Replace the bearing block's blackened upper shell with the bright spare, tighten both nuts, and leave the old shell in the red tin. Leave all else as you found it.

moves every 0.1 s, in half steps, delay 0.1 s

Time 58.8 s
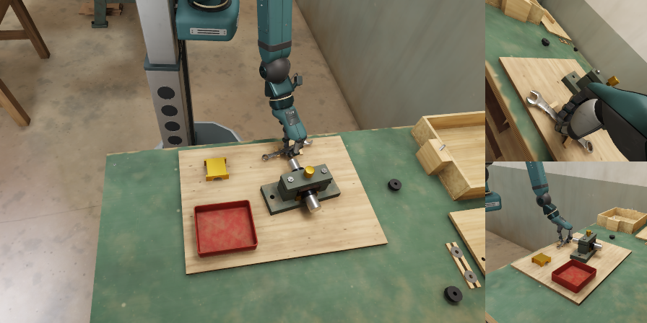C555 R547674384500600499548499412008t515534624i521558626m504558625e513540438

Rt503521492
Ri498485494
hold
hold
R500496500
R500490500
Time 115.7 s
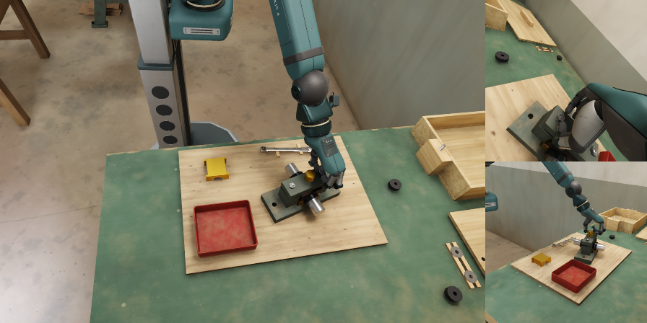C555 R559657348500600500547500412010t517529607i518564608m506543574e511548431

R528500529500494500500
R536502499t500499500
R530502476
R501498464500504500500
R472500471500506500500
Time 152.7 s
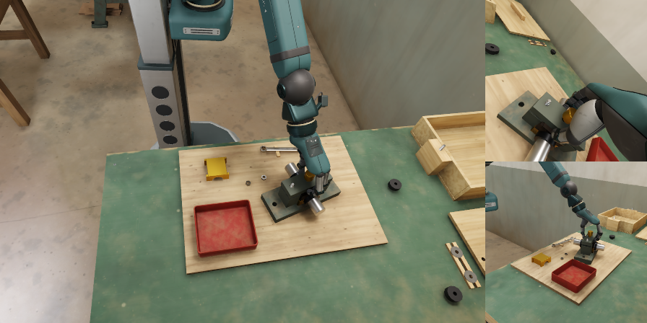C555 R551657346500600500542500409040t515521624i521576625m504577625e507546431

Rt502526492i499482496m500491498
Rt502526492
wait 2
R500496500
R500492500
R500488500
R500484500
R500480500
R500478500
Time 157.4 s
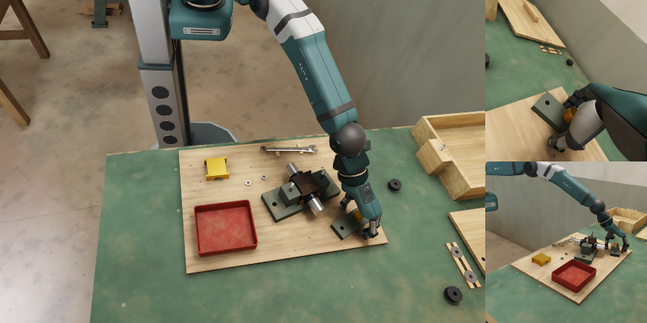C555 R584675329500600499553500415065t515508624i521588625m504586625e523585420

Ri500494501
hold
Rt500504500i500498500m500499500
R500498500t500511500i500494500m500496500
R500480500t501518498i500489499m500493499
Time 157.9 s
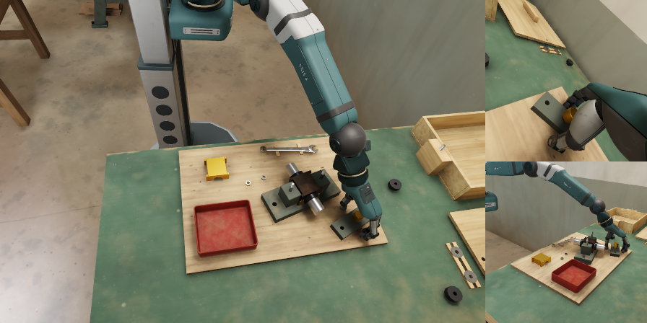C555 R584675329500600499553500415063t515510624i521585626m504589625e523585420

R500454500t501517498i500489499m500492499
R500426500t500492501i500503500m500498501
R500410502t499486501m500501501
R495404505498500500500
R491406509494500497500
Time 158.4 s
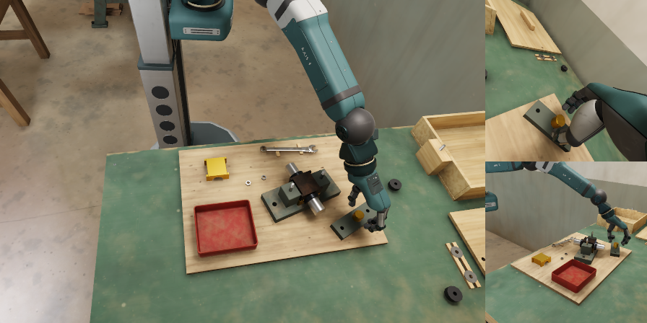C555 R584662329500600499553500415051t516516624i521581625m504583625e522576422

R477428517489502492500t500498500
R466452525485504490500
R464474527485504490500
R468484523485504490500
R482494513
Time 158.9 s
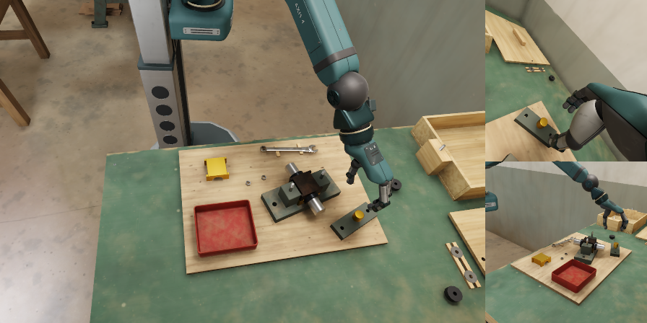C555 R578645333506599489551487415058t515510624i521583625m504584625e517556429

R493498505
hold
R500500500500500500500
hold
hold
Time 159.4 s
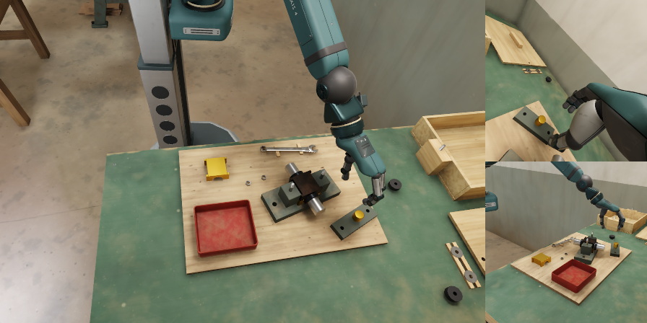C555 R576644335509598485550483415058t515510624i521583625m504584625e515552430

hold
Rt500498500i500503500m500496499
Rt500492501i498510501m500482491
Rt500484500i496514500m501464470
Rt500482499i495519498m502466460
Rt500485498m502479461
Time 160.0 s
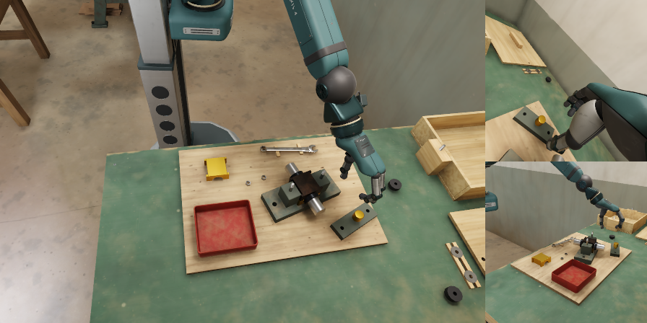C555 R576644335509598485550483415061t515503625i519592626m504564615e515552430

Rm501493480
Rm501498492
Rm500500495
R498500502t500504501i499496501
R488500510496500497500t500512502i499489502
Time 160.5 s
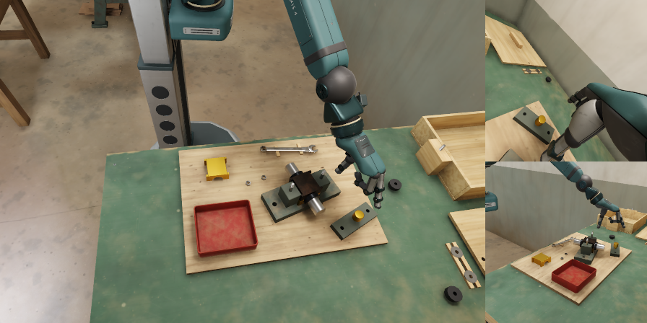C555 R576644335509598485550483415072t515488623i516606624m506543577e515552430

R477500521493502495500t500512501i499489501
R465500529489502494500t500506501i500494501
R458500536485502492500t500511501i500489501m500500498
R451500541483504491500t500504500i500496500m500499500
R449500543483504491500t500501499i500498499m500500501
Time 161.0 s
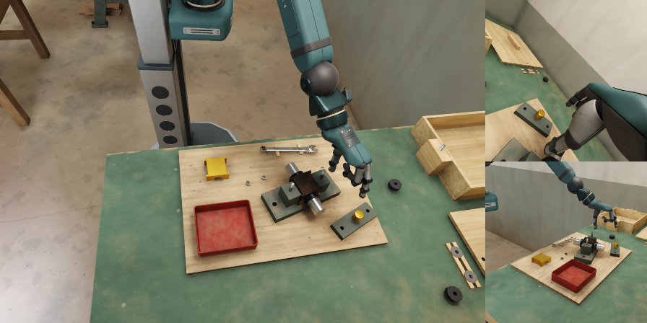C555 R569644340513597477548474416054t515500625i515593626m506544574e512546434

R449502543483504491500t500499499i500501499m500500501
R454502539485504492500t500506500i500494500
R458502534487504494500t500519500i501481500m500500497
R468502527489502494500t500501500i500501500m501500500
R479502517494502497500t500495500m500500501
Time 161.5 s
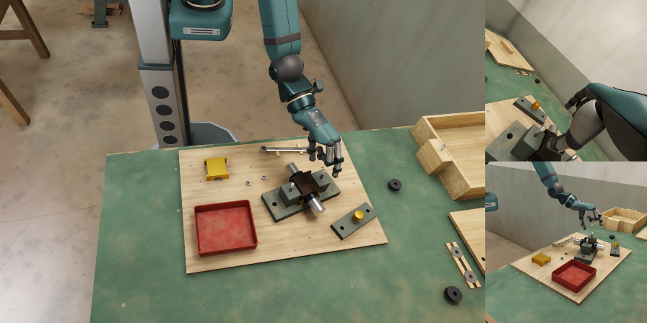C555 R557644350519591463542458419040t515509625i515583626m506544574e507539439

hold
hold
R500502500500500500500
R500500500
hold
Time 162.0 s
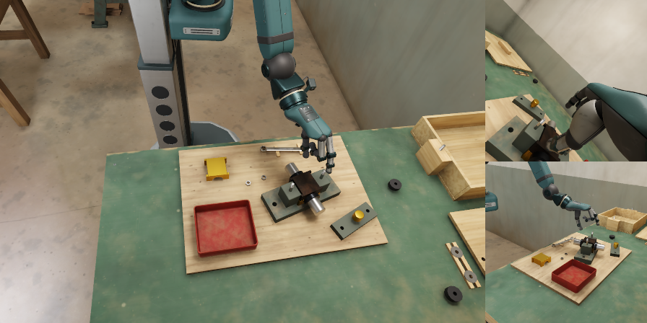C555 R555644352520590460541455420048t515504625i515589625m506544575e506538439

hold
R503504496506500503500
R503510494513500506500
R503514492521502509500
R503518490527502510500
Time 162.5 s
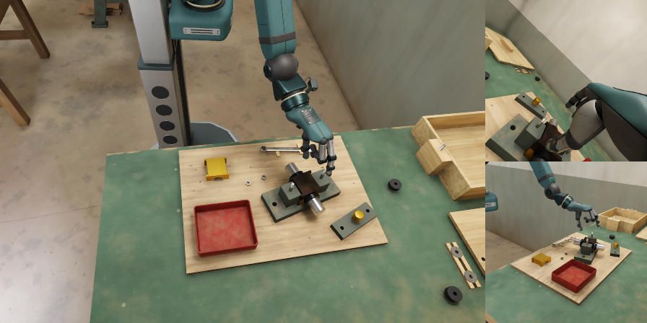C555 R555646351518592466542461418048t515504625i515590625m506544575e506538439

R506518489528502512500
R506520487528500512500
R506522489528500512500
R506522489528502512500
R505530491525502512500
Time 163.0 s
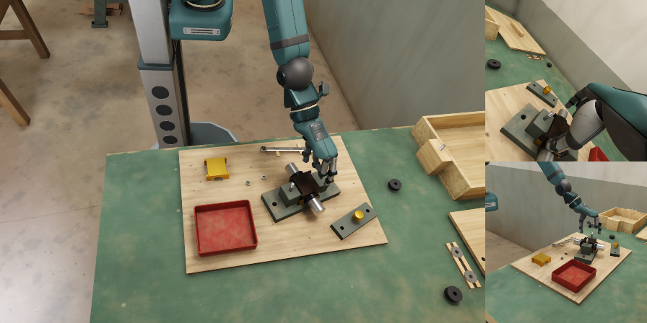C555 R556652349507599490543488411048t515504625i515590625m506544575e507541436

R503538492517500509500
R501542496509500505500
R500536498
R500522502
hold
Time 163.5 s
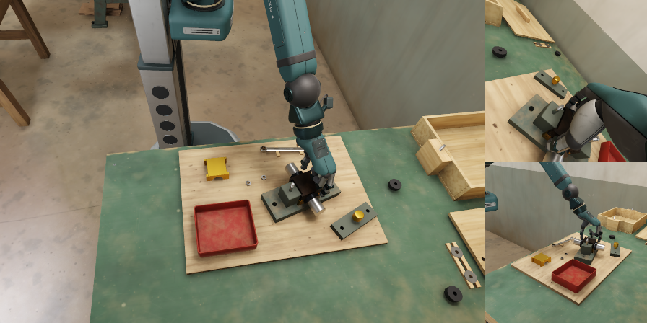C555 R556661349501600501543501410048t515504625i515590625m506544575e510548431

R500500500
hold
Rt500502500i500496500
Ri500495500
Rt500503500
Ri501500500
Rt500502500i501500500
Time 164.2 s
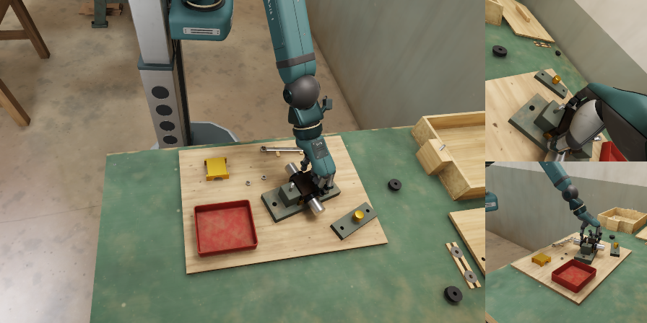C555 R556661349502600501543500410044t515506625i515586625m506544575e510549430

Rt500502500
Rt500502500
Rt500502500
Rt500502500
Ri499500500
Rt499502500
Rt499502500
hold
Rt500502500
hold
Rt500502500
Rt500502500
hold
Rt499502499
Rt499503499
Rt500502499i501496500
Rt501514498i502483499m500500497
Rt502527495i503471496
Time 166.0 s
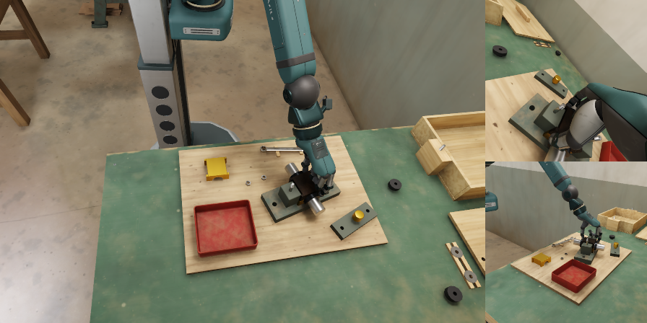C555 R556661349502600501543500410038t515512624i515587625m506544575e510549430

Rt502533493i503465494m500500497
Rm500500497
Rm500500497
Rm500500497
R502500502500500500500m500500497
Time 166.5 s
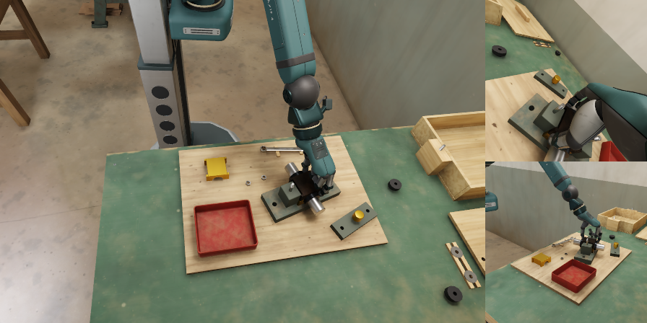C555 R556661348502600501543500410038t516512625i516586626m506544570e510549430

hold
Rm500500497
hold
Rm500500497
R502500502
hold
Rm500501498
hold
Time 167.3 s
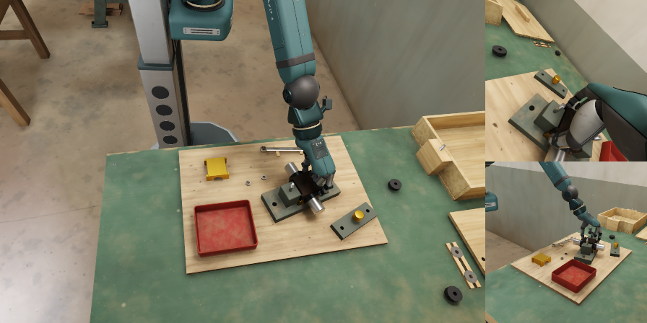C555 R556661349502600501543500410038t515512625i516586626m506544563e510549430

hold
R504498503
R504496503
R506494503
R506492503
R506492503
R506490503
